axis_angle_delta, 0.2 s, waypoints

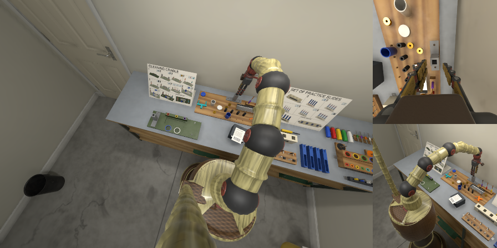R 815 -14 151, -1 1 -100, 100 4 -1, 46. Base. Camera 41 208 1015, 37 12 -92, 31 -95 0

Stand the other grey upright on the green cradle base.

position: -0.1 0.1 -0.7; rotation: -0.52 -0.85 -0.10 0.5
base: 0.0 0.0 0.0
